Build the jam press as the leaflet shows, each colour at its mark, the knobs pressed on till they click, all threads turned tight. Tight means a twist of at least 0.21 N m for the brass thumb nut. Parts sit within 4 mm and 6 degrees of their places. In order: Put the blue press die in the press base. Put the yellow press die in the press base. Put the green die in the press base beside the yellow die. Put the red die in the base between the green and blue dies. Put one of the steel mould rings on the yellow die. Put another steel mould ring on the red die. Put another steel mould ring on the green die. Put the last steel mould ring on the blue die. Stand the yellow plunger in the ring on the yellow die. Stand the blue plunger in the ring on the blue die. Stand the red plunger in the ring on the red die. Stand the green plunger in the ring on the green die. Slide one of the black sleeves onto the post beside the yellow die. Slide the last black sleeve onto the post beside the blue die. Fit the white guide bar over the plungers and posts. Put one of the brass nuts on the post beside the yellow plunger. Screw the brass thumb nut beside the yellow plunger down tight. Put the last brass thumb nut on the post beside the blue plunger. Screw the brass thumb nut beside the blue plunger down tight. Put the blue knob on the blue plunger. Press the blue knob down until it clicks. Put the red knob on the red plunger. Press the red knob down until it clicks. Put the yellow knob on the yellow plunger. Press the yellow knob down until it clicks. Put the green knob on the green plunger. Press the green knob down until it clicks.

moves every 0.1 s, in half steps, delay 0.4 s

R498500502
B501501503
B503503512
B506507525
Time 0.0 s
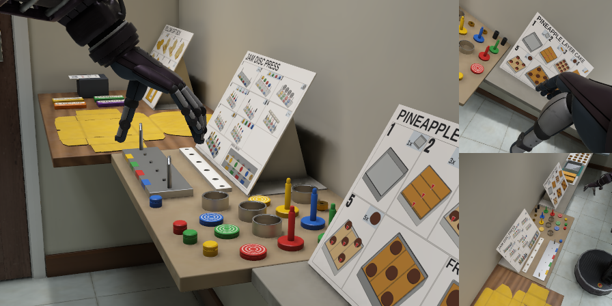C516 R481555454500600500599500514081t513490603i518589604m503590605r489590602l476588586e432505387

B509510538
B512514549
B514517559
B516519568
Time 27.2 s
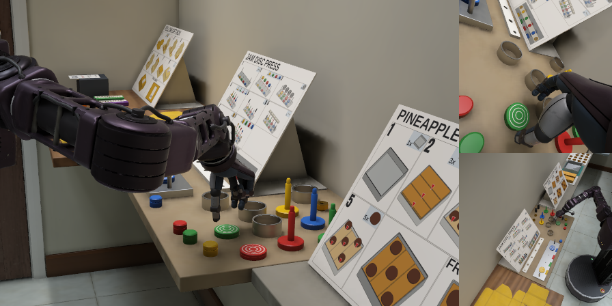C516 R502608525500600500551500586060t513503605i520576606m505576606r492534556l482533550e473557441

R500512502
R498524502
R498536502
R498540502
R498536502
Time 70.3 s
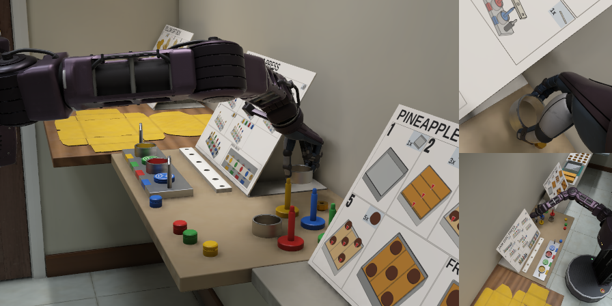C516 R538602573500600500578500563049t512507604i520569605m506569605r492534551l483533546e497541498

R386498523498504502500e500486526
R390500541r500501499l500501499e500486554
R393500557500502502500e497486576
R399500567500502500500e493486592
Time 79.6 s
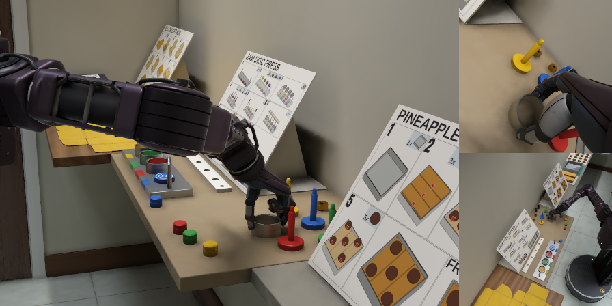C516 R521615529500600500587500549050t513508605i520570605m505569605r491534554l482533549e485550455

R494420506500494498500
R486404514500490500500t502524496r500500498l500500498
R478394524500490500500
R464406540500490500500r500501498l500501498
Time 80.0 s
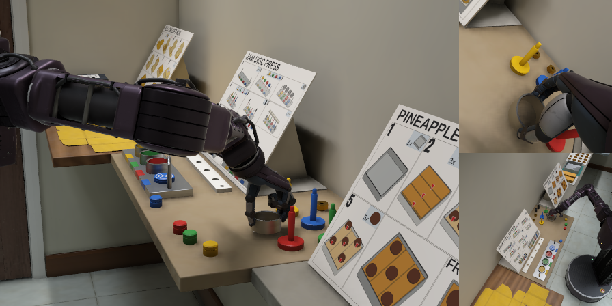C516 R521612529500600500587500549049t513508605i520570605m505569605r492534552l482534547e485550454

R452424556500490500500
R437452569500490500500
R425476581500488500500r500501499l500501499
R419492589500488500500
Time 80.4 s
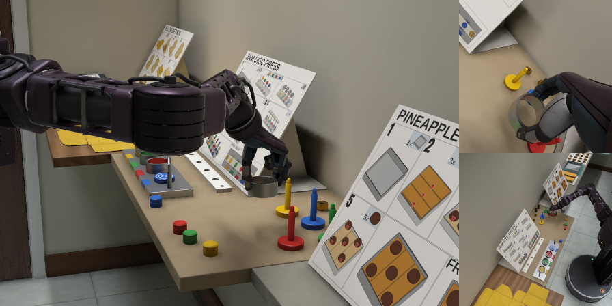C516 R518594532501600500584499554049t513508605i520570605m505569605r492534549l482534545e484549452

R419498591500488502500
R417498593500488502500
R415500591500488502500e521452606
R415500593500488500500e509434618
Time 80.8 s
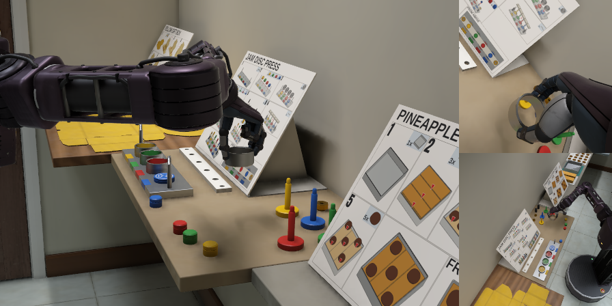C516 R506585545501600500580499560049t513508605i520570605m505569605r492535548l482535543e489543461

R417498591500490500500e499432618
R417500591500488500500e487438622
R417504589500488500500e479456622
R423518583502488500500e477478614
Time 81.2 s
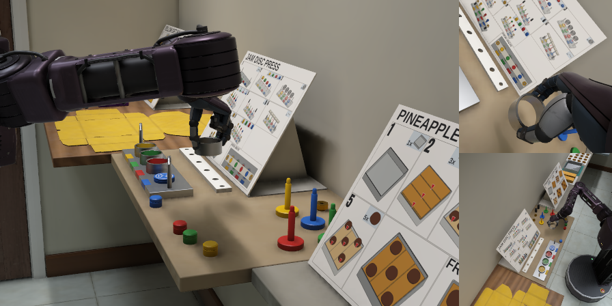C516 R490586563500600500575500566049t513508605i520570605m505569605r492535548l482535543e495536481

R431540575502490500500
R450562556502490500500
R470578530500492500500
R488576510
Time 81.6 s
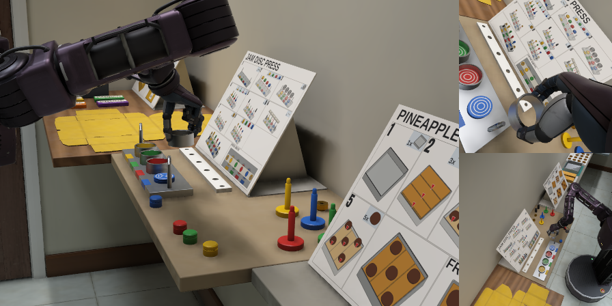C516 R475586581500600499570500571049t513508605i520570605m505569605r492535548l482535543e493523505

R496560502
R498536500e504522506
Re500508504
hold
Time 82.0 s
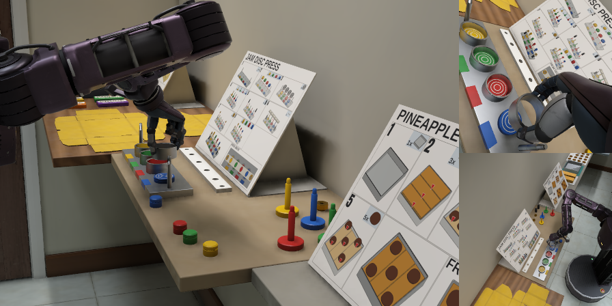C516 R466599590500600499566500575049t513508605i520570605m505569605r492535548l482535543e490528522

hold
hold
hold
hold
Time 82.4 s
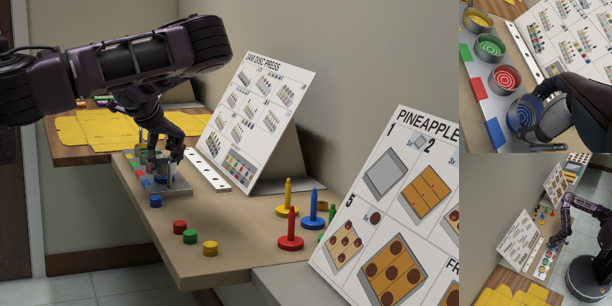C516 R467605590500600500566500575049t513508605i520570605m505569605r492535548l482535543e490533524

R498500500494498502500
R498502502486498504500
hold
R498500502
R498504498
R498512498
R496518498
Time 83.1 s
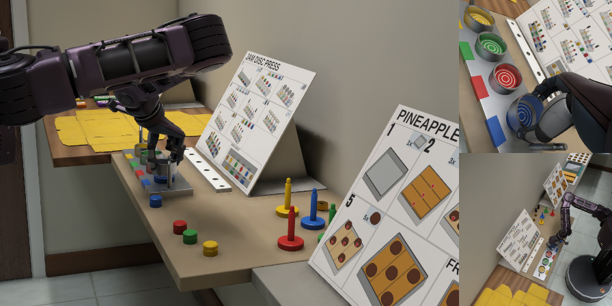C516 R466606590499600496565504576049t513508605i520570605m505569605r492535548l482535543e490533525

R496520500
hold
R498504500
hold
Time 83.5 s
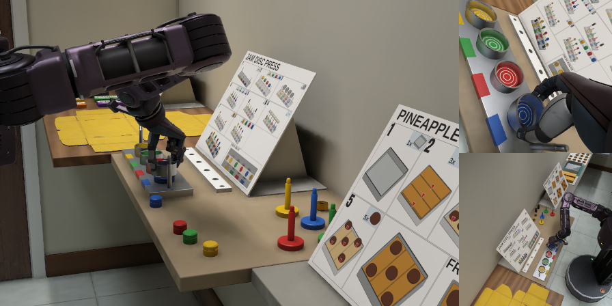C516 R466607590498600493565506576049t513508605i520570605m505569605r492535548l482535543e490533526

Rt503524496m499488498r500501499
hold
R498498500498500500500
Rt502523497i499488499m500489498
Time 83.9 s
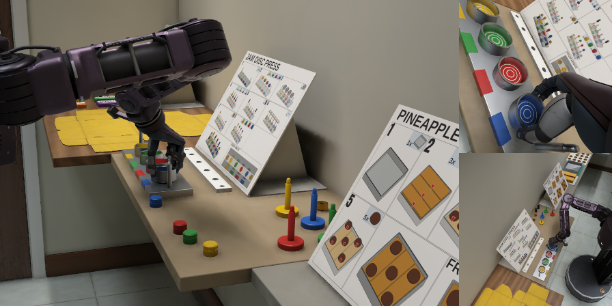C516 R466610590498600494565506576049t513508605i520570605m505569605r492535548l482535543e490535526

Rt500511499i499494500m500495499
Rt499500500i500501500m500501500
R498496500t500498500i500502500m500502500
Rt500496500i500504500m500504500
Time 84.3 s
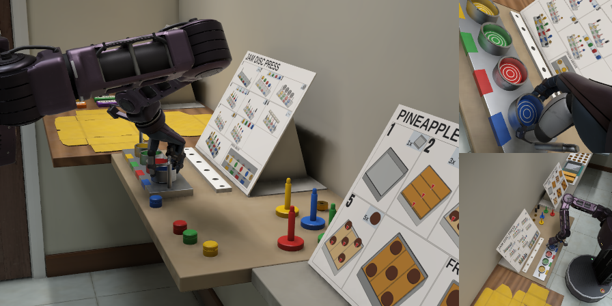C516 R466610590498600493565506576049t514508605i520570605m504569605r492536547l482535543e490535526

R498486500502502498500t500491500i500509500m500510500r500499502l500499502
R498472500t499493500i500507500m500508500r500499503l500499503e498476494
R502452496506502496500t499496500m501505500r500497504l501498505
R510432490506502494500t499500500r500499505l500499503
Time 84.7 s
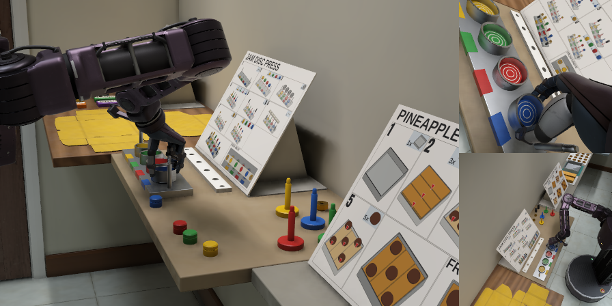C516 R466610590498600493565507576053t514506605i520572605m505570605r492536547l482535543e490535527

R530424480506504494500t499501500l500500502
R552428468504506496500r500501503l500500501
R572442457504506498500r500500502l500500501e515474410
R584458449502506500500l501499502
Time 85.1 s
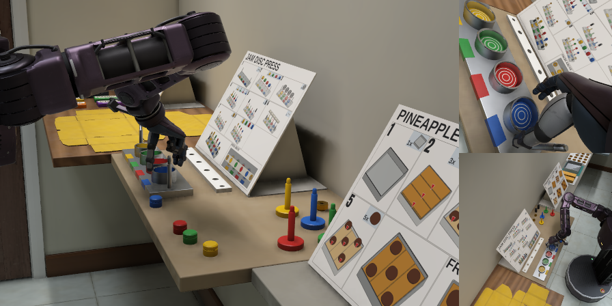C516 R467605590499600495566504575068t513498605i520579605m505579606r492534550l482534546e490532525

R592472447500506502500
R596484445500508500500r500500501
R599494443500508500500
R599498443500508500500e503522416
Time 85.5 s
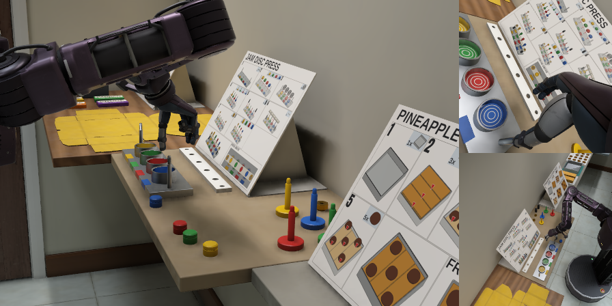C516 R476591585502600498568500573068t513499605i520579605m505579606r492534554l482533548e492525512

R599500443500506500500e501532422
R598500445502506500500e499538430
R601504443502506500500e497538440
R599508443500508500500e494528452
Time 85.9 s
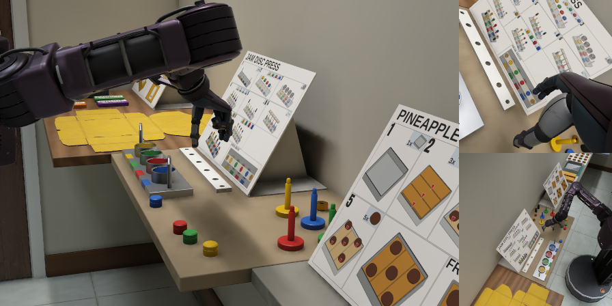C516 R495588574501600499572500570068t513499605i520579605m505579606r492534555l482532550e494528494

R590516447500506500500e494522462
R578524455500506500500e496520474
R558530467e498516484
R534530480500504498500
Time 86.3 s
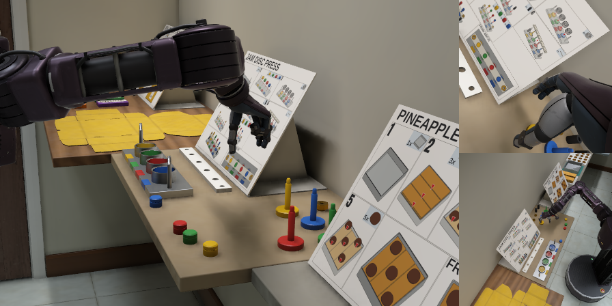C516 R514588563500600500574500567068t513499605i520579605m506579606r492534556l482532550e494534480

R514522492
R502510498
hold
hold
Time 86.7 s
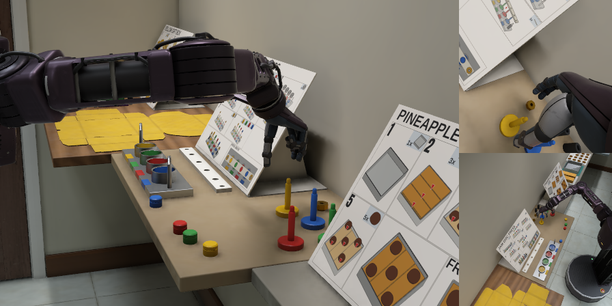C516 R530592554499600500577501564068t512499605i520579605m506579606r492534556l482532550e493538475

hold
R498500500i500499500m500499500
R498512500t500511500i500489500m500488500
R498528500i500489500
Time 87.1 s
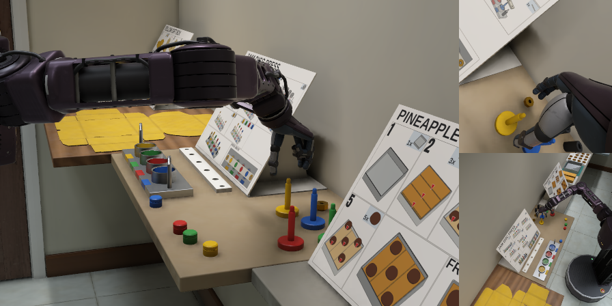C516 R532595553500600500577500563068t512499605i520579605m506579606r492534556l482532550e493539474

R498544502t500510500i500489500m500488500e504520506
R498550502t500509500i500496500e504522506
R498544500t500503500i500495500m500496500e504524506
R498534500t500503500e502514504
R496520500i500498500m500498500
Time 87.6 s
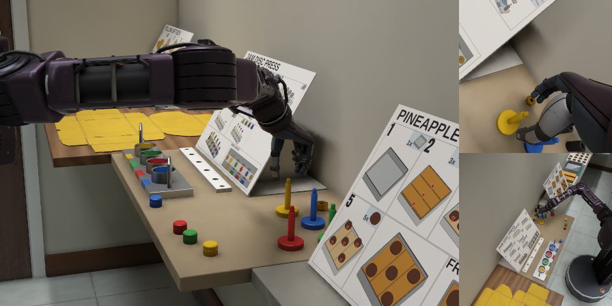C516 R532599552500600500577500563048t513508605i520569606m505568606r492534556l482532550e494540475

Rt500508499i500496500m500496499r500500499l500501499
Rt500502500i500499500m500500499r499500500l500500501
Rm500501500l500500501
hold
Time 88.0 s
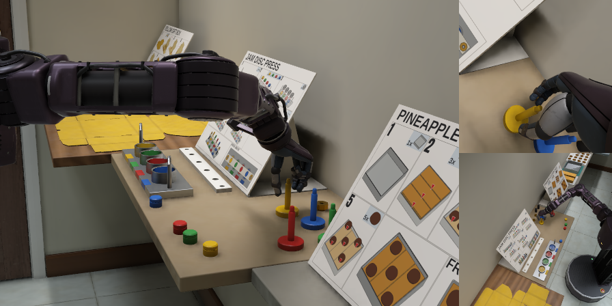C516 R532607553500600500577500563038t513513605i520564606m505563606r492534556l482532550e494543476

Rt500505500i500494500m500496501
R500496500i500494500m500495500r501500500
Rt500506500i500494500m500494500
Rt500505500i500494500m500494500
Rt500505500i500494500m500494500
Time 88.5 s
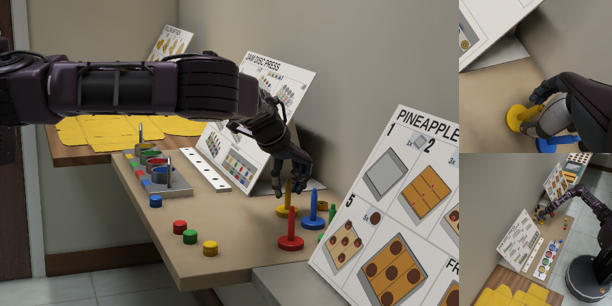C516 R532608553500600500577500563034t512516605i520562606m505563605r491534556l482533550e494544476

Rt500505500i500494500m500494500
Rt500505500i500494500m500494500
Rt500505500i500494500m500494500
Rt500505500i500493500m500494500
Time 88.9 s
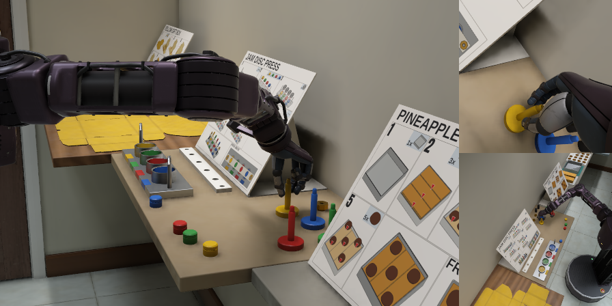C516 R532607553500600500577500563018t513524605i520554606m505555606r492534556l482533550e494544476

Rt500501499i500498499m500494499
Rt500507498i499496498m500497498l500500499
Rt501515495i498494497m499495497r500500497l500500498
Rt502520493i498492497m499494496
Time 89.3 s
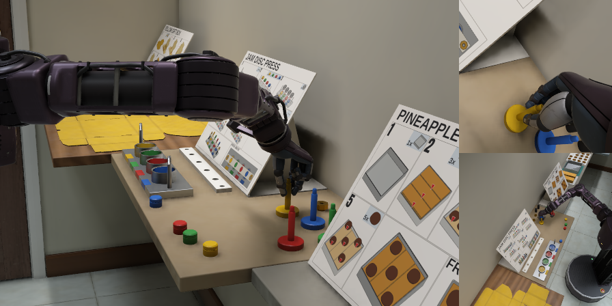C516 R532607553500600500577500563007t513528605i520548606m506548606r492534556l482533550e494544476

Rm499493496l501500498
R496490500i498490496m500492495r499500498l501501498
R496474502m500491496r499500498
R490456510r500500498l500500498
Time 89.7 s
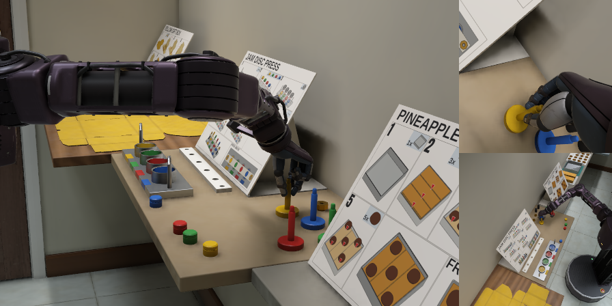C516 R532607553500600500577500563004t512529605i520546606m505547606r492534554l482533549e494544476

R478440522500502500500
R460440540r500500498l500500498
R441446561500502500500
R425462579500502500500e509472562
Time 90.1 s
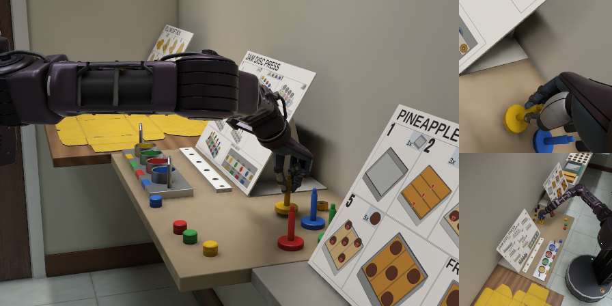C516 R532604553500600500577500563003t512530604i521546606m506547606r491534551l483534547e494543476

R419476587r500501498l500501498e507466576
R415486589500502500500e505472586
R415492587e501478594
R413496589500502500500
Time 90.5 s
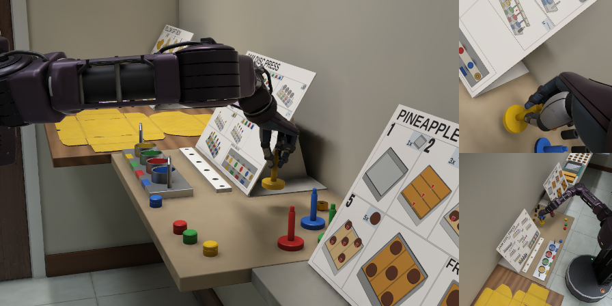C516 R524594561500600500578500562003t512530604i521546606m506547606r492534549l482533545e495539479

R415500589500502500500t503517493r500501499l500501500
R413500589
R415500589500502500500e477490604
R413498587500504500500e465478608
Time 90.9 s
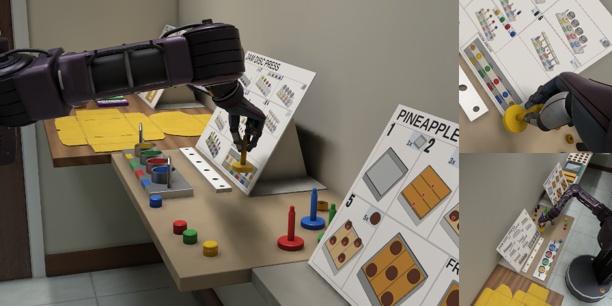C516 R508592578500600500579500561003t512530604i521546606m506547606r492535548l482534543e496534495

R413498589e453472610
R415498587502502500500e447478604
R415498589502502500500e435476603
R415498587e429484599
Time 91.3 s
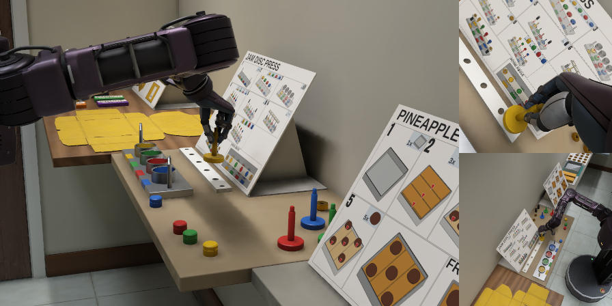C516 R492592596500600500580500560003t513531604i521546606m506547606r492536547l482535543e493532515

R415498587500502500500e427498593
R413500587500502500500e425514589
R415500589e421526585
R419500583502502500500e427544575
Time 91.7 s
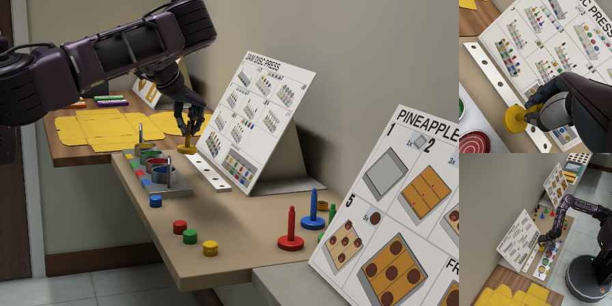C516 R476592613500600500581500558003t513531604i521546606m506547606r492536547l482535543e483527536

R425502577e429552565
R439506559t504517494m498490495e442554551
R458510542e456544536
R478510520
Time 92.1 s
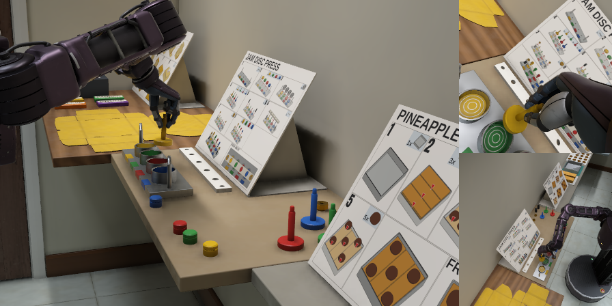C516 R460592630500600499582501557003t513531604i521546606m506547606r492536547l482535543e468529554

hold
Rt500511496i498492497m501495497
hold
R498498500500502498500
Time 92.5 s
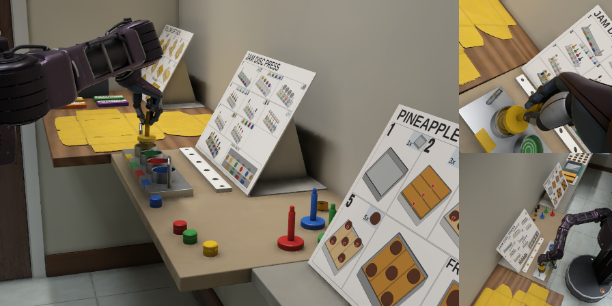C516 R450593641500600500582501557002t514531604i521546606m504545605r492536547l482535543e456538564

hold
hold
R496504496502500492500
R492510494502500486500e496512504
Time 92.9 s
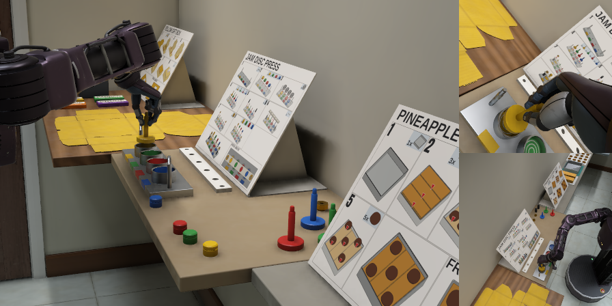C516 R449594641500600500582500557003t515530604i521546606m505545605r492536547l482535543e455540565

R490514494502500488500e498516502
R494516498e500522502
R498520498t499512496i497492497m500495497
R500520498
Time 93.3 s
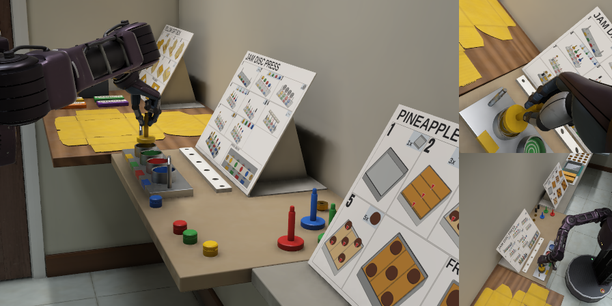C516 R449594641503600501583497556003t514530604i521546606m505546605r492536547l482535543e455540565

R498518498
R498514500
hold
R498502498
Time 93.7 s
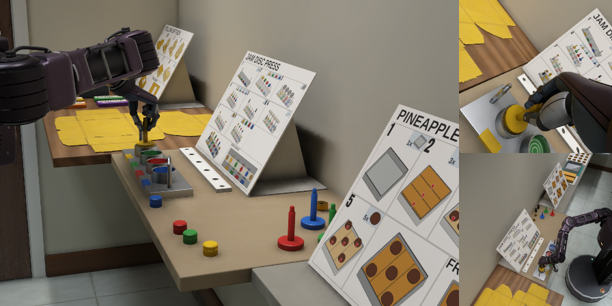C516 R449598641507600501583494556003t514530604i521546606m505546605r492536547l482535543e454543566

Rt500514495i497491497m499493497
Rt500515494i497491496
Rt501516494i497490496m500492496
Rt501508497i499495498m500496498
Rt501500500i501500500m501500500
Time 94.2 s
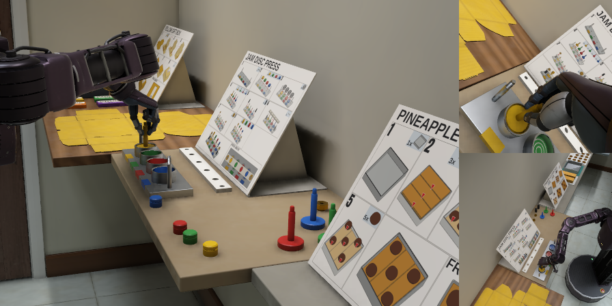C516 R449600641507600501583494556003t513530604i521546606m505547605r492536547l482535543e454545566

R498500500t500498500i500502500m500502500
R498498500t500496500i500504500m500504500
R498490500t500490500i500512500m500511500r500500501l500500501
R500478498498500502500t500489500i500515499m500513499r500497503l500498504
R508472490t500494500i499510499m500508500r500498505l500499503
R520474476498500504500i499503500r500499503l501498504e528474484
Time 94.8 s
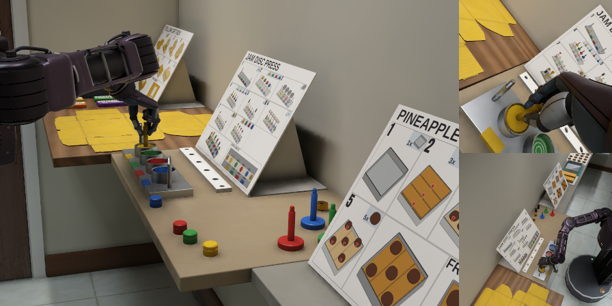C516 R449600641507600501583494556006t513529604i521547606m505548605r492536547l482535543e454545566

R536482456498500506500r500500502l501499503e552468466
R555488438496500506500i500498500m500499500r500501503e566454449
R569492425496500506500i500499500e569440439
R575494419r500500503l500500501e563432433
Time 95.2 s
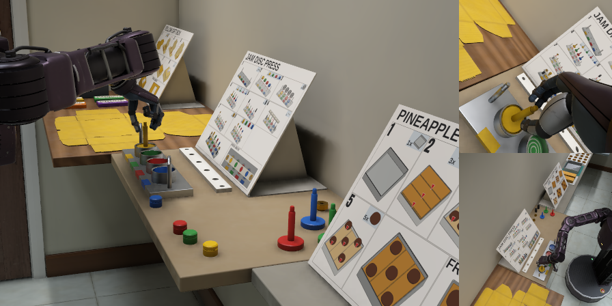C516 R449597640506600500583495556029t513519604i520561605m505560605r492533551l481534546e455543565

R577494413l500500501e565444425
R579498411e567466419
R579498413e567482413
R579498413e561488411
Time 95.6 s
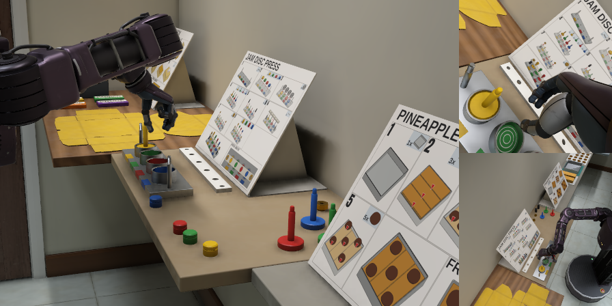C516 R460595628502600499583499556027t513519604i520559605m505559605r492534554l482533549e466535557

R577498413e557494407
R575498415500500500500e549498406
R577498415e547508398
R575498415
